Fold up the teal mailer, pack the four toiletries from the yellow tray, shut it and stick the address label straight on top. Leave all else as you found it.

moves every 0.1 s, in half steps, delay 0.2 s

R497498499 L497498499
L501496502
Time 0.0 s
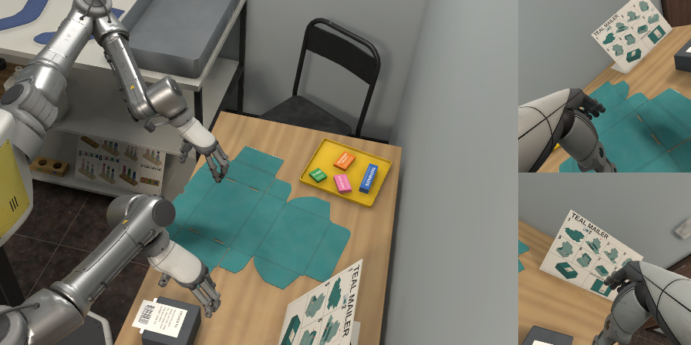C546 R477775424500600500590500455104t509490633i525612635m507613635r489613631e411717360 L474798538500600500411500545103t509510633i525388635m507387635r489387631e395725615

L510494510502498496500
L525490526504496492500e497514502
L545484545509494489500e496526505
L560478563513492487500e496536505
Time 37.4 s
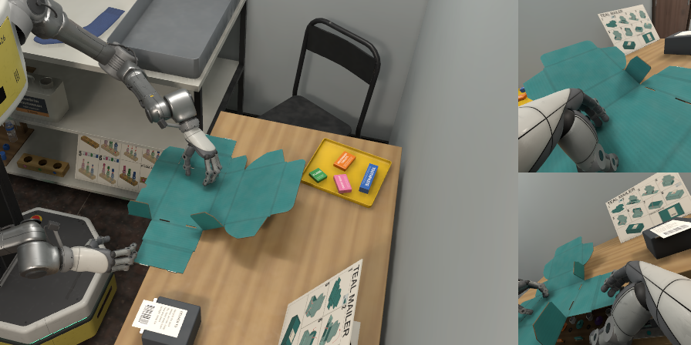C546 R422834494538549578590501456067t512510634i525592635m507593636r488592631e292813465 L469840570487594468415506552055t513485634i525413635m507413635r489413631e398805667

hold
R499498503500500500500
R499500503
Lt501495500
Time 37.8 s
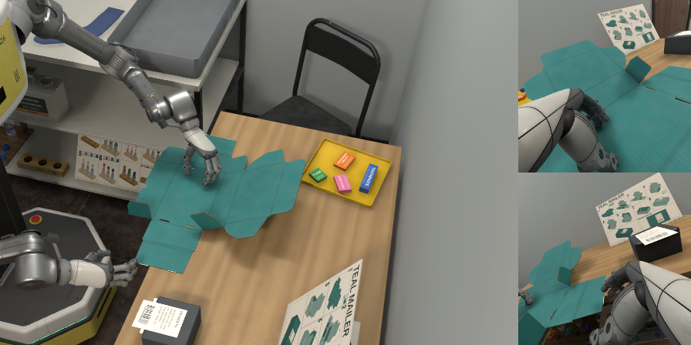C546 R423835488541550576588500453067t512510634i525592635m507593636r488592631e292812464 L469840570487594468415506552055t513485634i525413635m507413635r489414632e398805667

R501500502e502490484
Re501468451 Lr500499500
Re504450432
Re507448432
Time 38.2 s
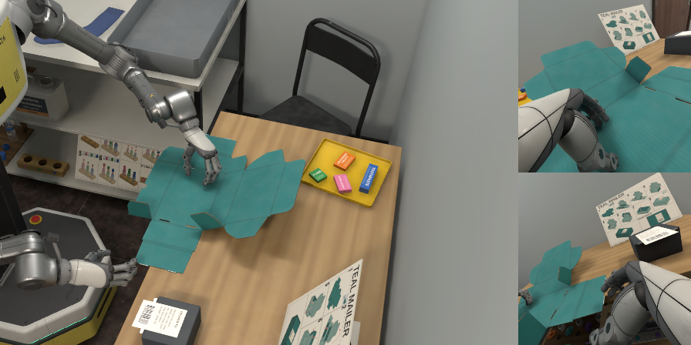C546 R423835488541550576588500453067t512510634i525592635m507593636r488592631e292809460 L469840570488594468415507552055t513485634i525413635m507413635r489414632e398805667

Re511452442
Re513458452
Re513464462
Re511474470
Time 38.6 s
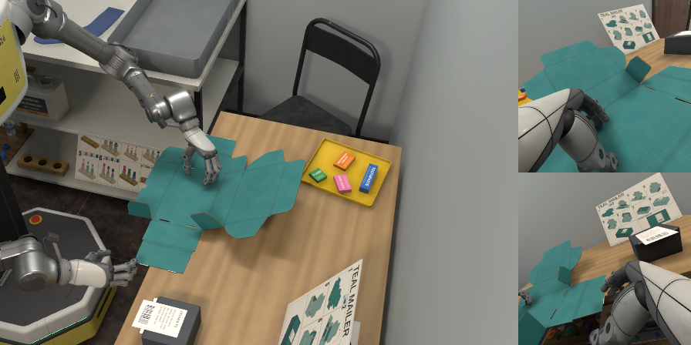C546 R423835488541550576588500453067t512510634i525592635m507593636r488592631e294799447 L469840570487594468415506552055t513485634i525413635m507413635r489413631e398805667

hold
Lr500499500
hold
hold
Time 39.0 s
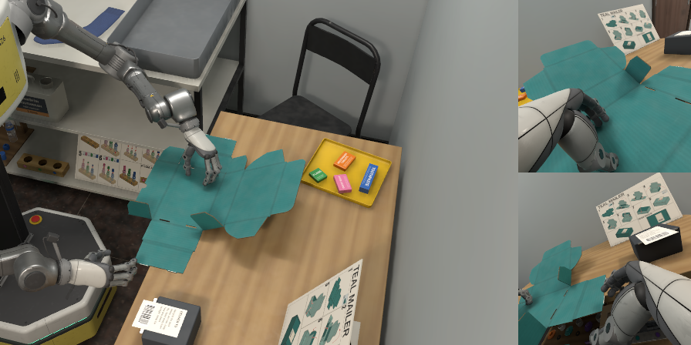C546 R423835488541550577588500453067t512510634i525592635m507593636r488592631e296796444 L469840570487594468415506552055t513485634i525413635m507413635r489413631e398805667

R501532504513502494500
R503564508523504487500
R505578511528504484500
R508570519526504485500
R515544540516504492500
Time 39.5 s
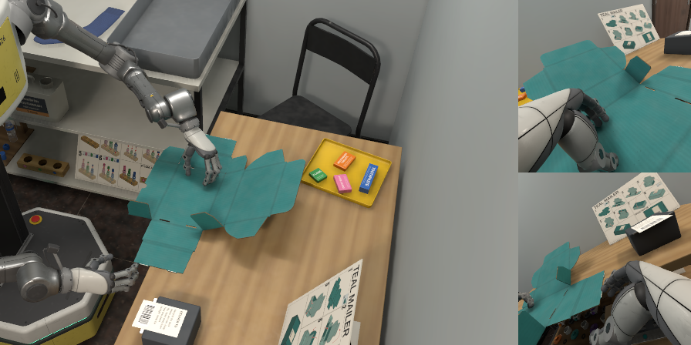C546 R424845489545536582588500452067t512510634i525592635m507593636r488592631e297802449 L469840570487594468415506552055t513484634i525413635m507413635r489413631e398805667

R519518564
R522502575500502500500
R520498576500500500500
R522498575
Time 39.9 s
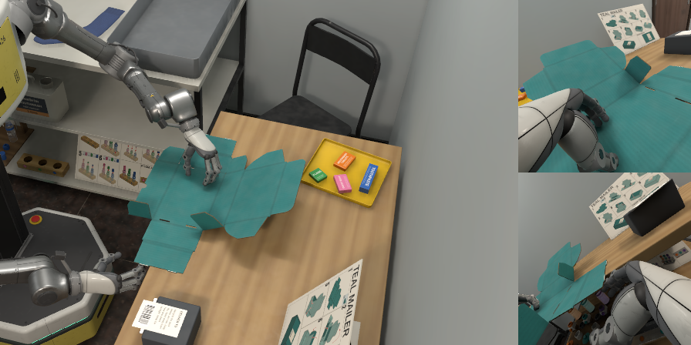C546 R427851501548528583587500450067t512510634i525592635m507593636r488592631e299812461 L469840570487594468415506552055t513484634i525413635m507413635r489413631e398805667

R521496570
R517480554 Lt501496499
R510462537
R507450524495500503500i499500500
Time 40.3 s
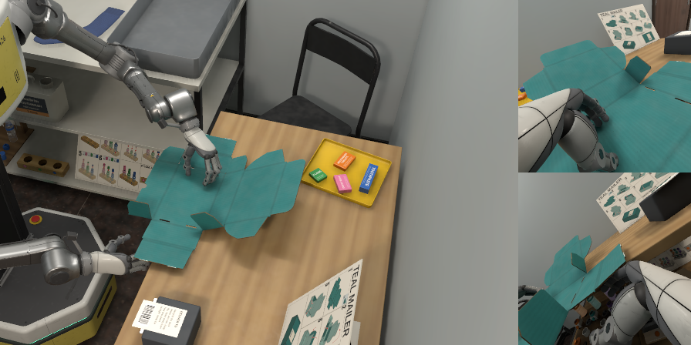C546 R432849515548527583587500450067t512510634i525592635m507593636r488592631e301819472 L469840570487594468415506552055t513484634i525413635m507413635r489413631e398805667

R505446521490500507500 Lt501496500
R506446527487500506500e507506514 Lr500499501
R509448535489500505500 Lt501496501
R512458545492500503500i502499501
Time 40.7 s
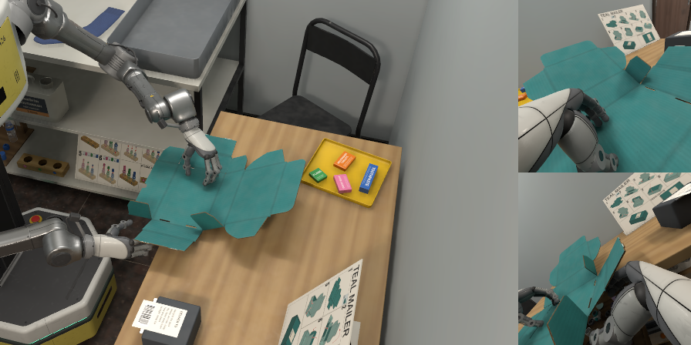C546 R433839520547534581587501450067t512510634i523593635m507593636r488592631e301821476 L469840570488594468415507552055t513485633i525413635m507413635r489413631e397805667

R514470553
R517484556 Lr499498501
R513494551i502499500
Rt500501500i501502500m500499500
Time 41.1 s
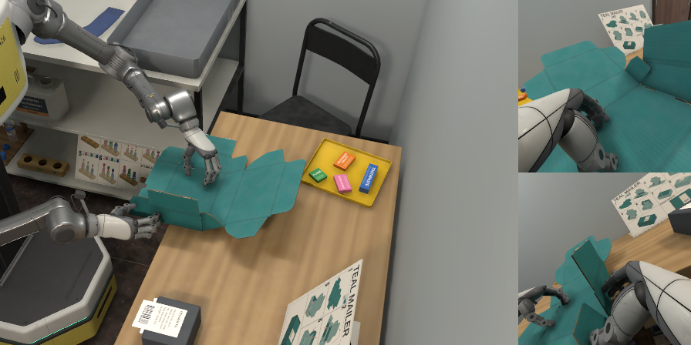C546 R435832529547538580586500449067t512510634i524593636m507593636r488592631e304824482 L469840570488594468415507552055t513485634i525413635m507413635r489413631e397805667

R498502497t500505500i500499500m500498500
R489502462t500510499i499497499m500496499 Lr500498500
R478502440500498500500t500511499i499495499
R461502439496496501500t500505500i500495500
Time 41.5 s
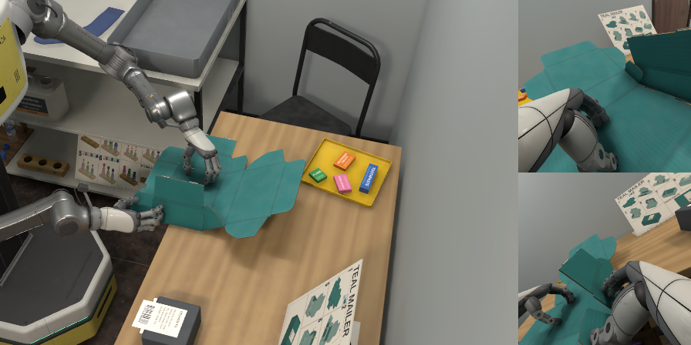C546 R435832530547538580586500450061t513514634i525593636m506591635r488592631e304825485 L469840570488594468415507552055t513485634i525413635m507413635r489413632e397805667

R447498451489494502500t499491500i500502500m500503500
R437480478479490502500
R437462504472484502500i500503500e471456433 L497512499
R456452520470480506500e509458424 L498490501
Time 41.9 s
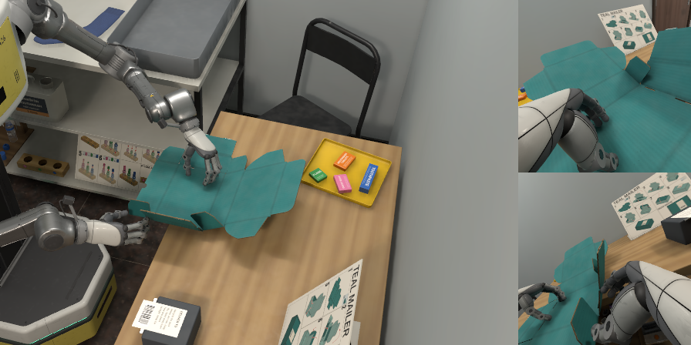C546 R424831520543545579589497454063t512512634i525592635m506592635r488592631e296818471 L469840570487594468415506552055t513485634i525413635m507413635r489413631e398805667

R482448527470478509500e546462422 L501462502498500501500t500498500i500499500m500499500r499497500
R502446535471476510500 L513442515500498510500t500502500r500499500
R511450541472476509500t500501501i500499500m500499501 L525438534502496521500t499503500r500501500
R520464551470478509500 L533446545503494529500t499505500i500498500m500498500r500499500
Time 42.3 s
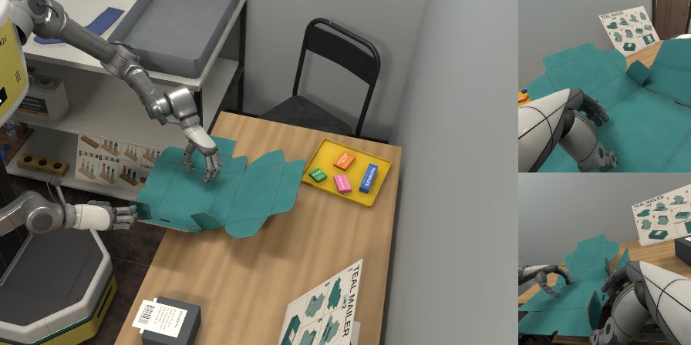C546 R419821525529563572595493469067t512510634i525592636m506592635r488592631e303810457 L471834572485593468414504551053t513482634i525413635m507413635r488410631e401802669

R530478562468480507500t500502500r500498500 L538454549504494534500t500503500i500499500m500499500r500501500
R537488569467482505500t500503500i500499500 L540460552505494535500t499505500i500497500m500497500r500497500
R546496571467484505500t500510499i500495500m500498499r500498500 L544462555506494534500t500502500i500499500m500499500r500499500
R561506558467484505500t500501500i500497500 L550472556506492534500t499504500i500497500m500497500r500497500
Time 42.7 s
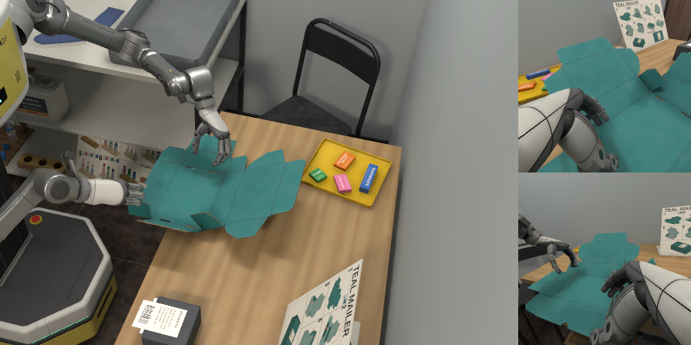C546 R423817535517578561598492483064t512511634i525592636m506591636r488591631e322808453 L477825580467589469414485548058t513486634i525412635m507411635r488411631e408793671

R578518536471484503500t500506500i500496500m500497500r500498500 L558482557505492533500t500502500
R591528509477486501500t500497500i500499500e602464511 L568496560504492534500i500498500
R594534489484488501500t500499500 L574508563504490531500
R584536481488490501500m500499500r500499500 L571514558504490527500
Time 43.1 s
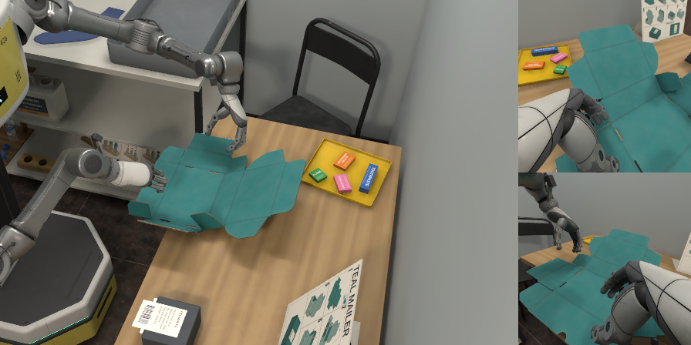C546 R440821545508591541600493497055t513517634i525587636m506588635r488589631e355804460 L489820595444577468419459542065t512490634i525409635m507408635r488408632e421778668

R568534483492492498500m500499500 L565516553504492524500
R558540482494494499500i500499500m500498500r500498500 L547512541504494517500
R551552480499494498500m500499500 L521504520503496508500
R538554484501496497500
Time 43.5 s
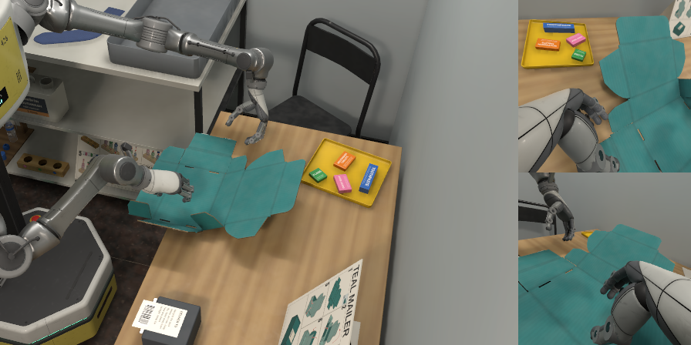C546 R455829542504594535600494504057t513515634i525587636m506588635r488588631e364800461 L502823605433566465426444537065t512490634i525408635m507408635r488408631e430771657

R518542490
R504532495t500501500
R498530497
R497524499500500500500
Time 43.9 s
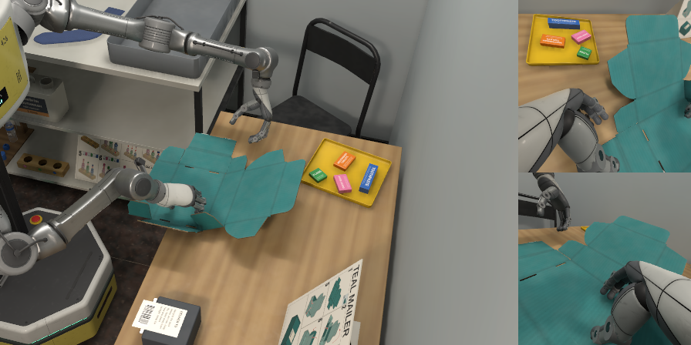C546 R462839540504594535600493507056t513515634i525586636m506587635r488587631e366800464 L504823607433565465426443536065t512490634i525408635m507408635r488408631e433767653

R496520498
hold
hold
hold
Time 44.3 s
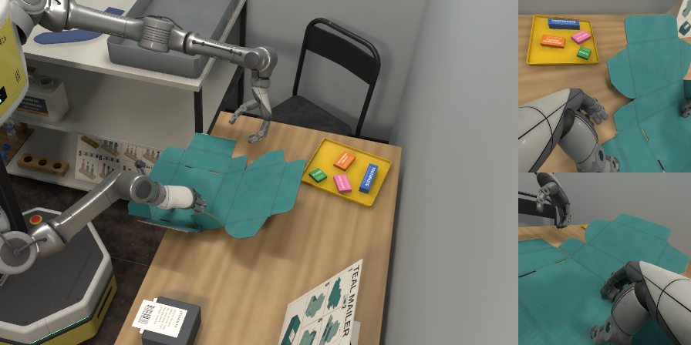C546 R462840540503594534600494507055t513515634i525586636m506587635r488587631e366800464 L503823607433565465426443536065t512490634i525408635m507408635r488408631e433767652

Rr500500501
hold
L498498497
hold
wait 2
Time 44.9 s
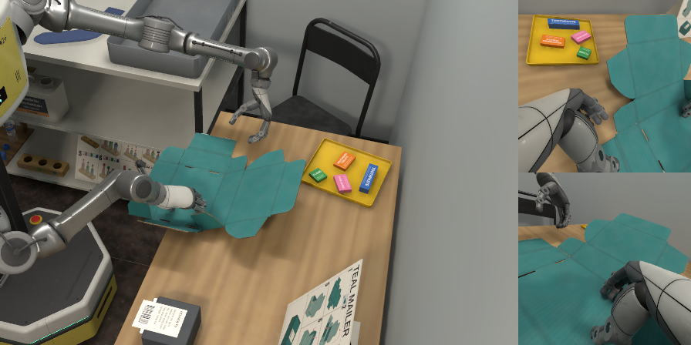C546 R462840540504594534600494507056t513515634i525586636m506587635r489587631e366801464 L503823607433565465426443536065t512490634i525408635m507408635r488408631e433767652

L500520493
Rt500501501 L501538487
L502544482
L500538478502500499500
Rr500501501 L495524472
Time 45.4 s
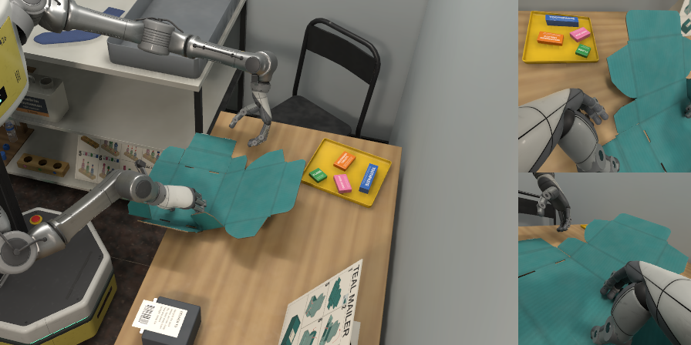C546 R462840540504594534600494507056t513515634i525586636m506587635r489587631e366800465 L504828605432565465426443536065t512490634i525408635m507408635r488408631e434768647

L490508463
L488502457
L486500461497498499500
L475494481487492499500
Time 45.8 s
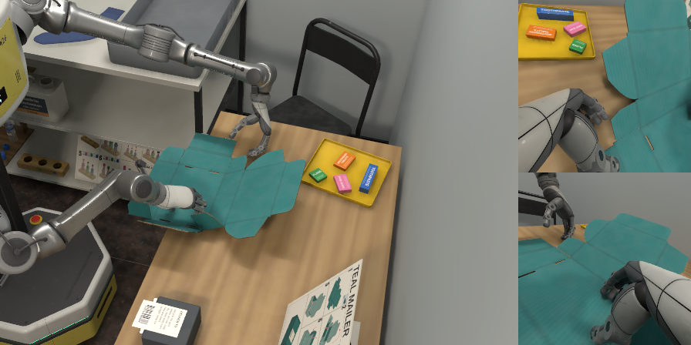C546 R462840540503594534600494507055t513515634i525586636m506587635r489587632e366801464 L503833599433566466426443536065t512490634i525408635m507408635r488408631e433771644

Rr500501500 L464488500475484495500e454550592
L455484509468482493500e437558603
L453484503469482490500
L454486493469482487500
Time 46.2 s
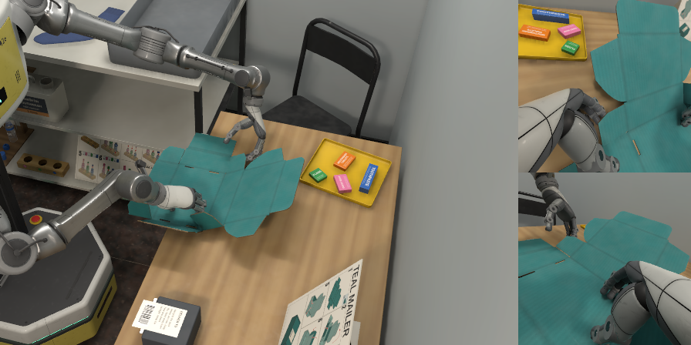C546 R462840540503594534600494507055t513515634i525586636m506587635r489587631e366801464 L497831595438563454422449536066t512490634i525407635m507408635r488408631e424781659

L453488484470484481500
L452492475473486478500i500502500
L455496465478488474500
L459502453483490471500
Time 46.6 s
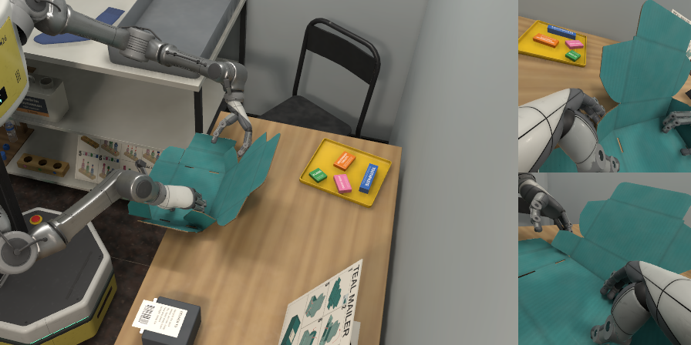C546 R462840540503594534600494507055t513515634i525586636m506587635r489587631e366800464 L488829592452558434412468535066t512490634i524407635m507408635r488408631e407793672

L463504443489490469500
L472506437495492467500i501502501
L481508436500494468500
Rt500500499 L486516440503494472500
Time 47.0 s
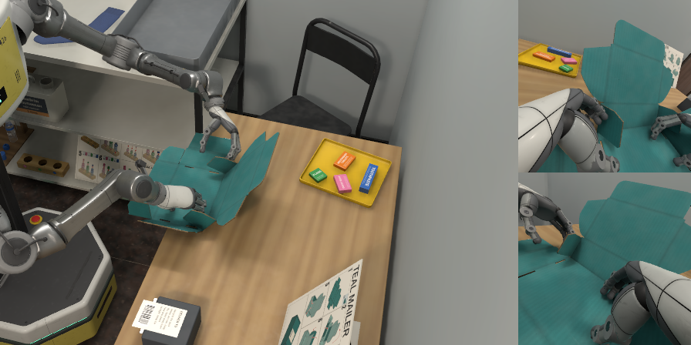C546 R462840540503594534600494507055t513515634i525586636m506587635r489587631e366800464 L482829583469559426406488531065t512490634i524408635m507408635r488408631e397802673

L488522447504492473500i501500500
L490526453503492476500
L491528458504494481500i500499500
Rt500500501 L494520473504496488500r500499500
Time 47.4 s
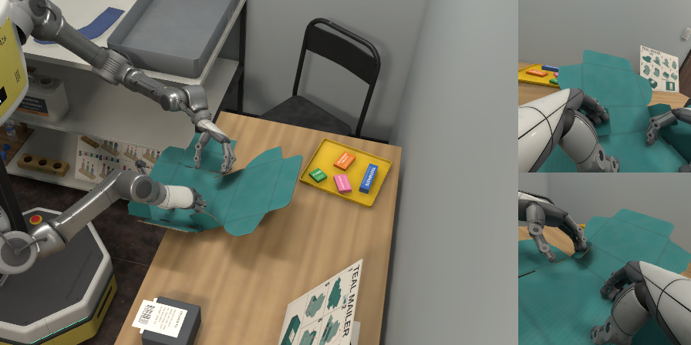C546 R462840540504594534600494507056t513515633i525586636m506587635r489587631e366801465 L479832570488566426404511525065t512490634i525409636m507408635r488408631e388813662

Rr499501501 L498504494501500497500
L505482525496504512500i500499499
Rt500500501 L510464554494506523500r500499500
L517466571493508529500
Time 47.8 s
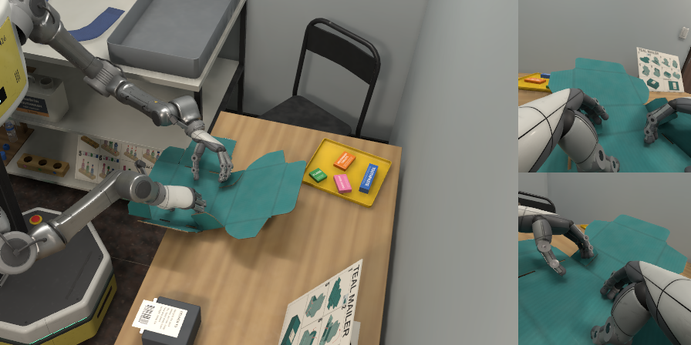C546 R462840540504594534600493507055t513515633i525586636m506587635r489587631e366801465 L479835566494568427404517523065t512490634i525409636m507408635r489408631e385816659

L521478577493508532500
L526494581494508531500
L525504582495508528500
L493504582492502520500
